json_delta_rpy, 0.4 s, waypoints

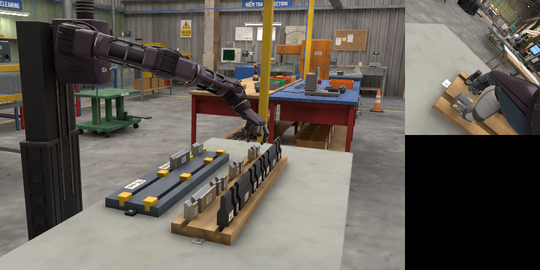R 678 -24 85, -1 0 -100, 96 -28 -1, 39, tips 13 14 104, 20 65 106, 5 65 106, -8 34 55, -18 32 50. Base. Camera 626 -1378 404, -10 97 -22, 99 11 2

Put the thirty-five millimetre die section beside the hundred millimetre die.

{"arm": {"position": {"x": 1.1, "y": -0.6, "z": -10.6}, "rotation": {"roll": -0.2, "pitch": 0.2, "yaw": -0.5}, "grip": 0.45, "thumb": {"thumb_x": 0.0, "thumb_y": 2.6, "thumb_z": 0.0}, "index": {"index_x": 0.0, "index_y": -3.0, "index_z": 0.0}, "middle": {"middle_x": 0.0, "middle_y": -3.0, "middle_z": 0.0}, "ring": {"ring_x": -0.1, "ring_y": 0.1, "ring_z": -1.4}, "little": {"little_x": 0.6, "little_y": 0.0, "little_z": -0.6}}, "base": {"forward": 0.0, "left": -0.2, "turn_left": 0.0}}
